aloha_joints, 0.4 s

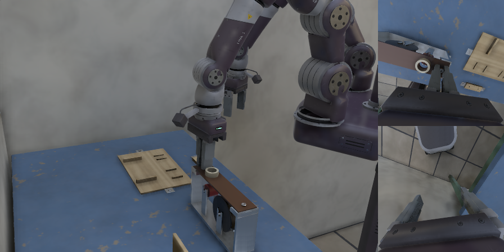R joints -26 32 14 103 0 31 26, 412 -18 106, 0 0 -100, 0 100 0, 94. L joints 54 10 33 108 0 29 -168, 253 453 129, 1 1 -100, 91 -41 0, 10. Torso joints 719. Base. Camera -167 1170 550, 51 -78 -37, -83 -56 3
[0.939, 0.170, 0.575, 1.884, 0.000, 0.501, -2.928, 0.10, -0.451, 0.551, 0.243, 1.802, -0.001, 0.546, 0.452, 1.00, 0.719, 0.000, 0.000, 0.000]

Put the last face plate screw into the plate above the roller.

[0.940, 0.166, 0.571, 1.885, -0.008, 0.512, -2.500, 0.26, -0.452, 0.552, 0.243, 1.802, -0.001, 0.546, 0.452, 1.00, 0.719, 0.000, 0.000, 0.000]
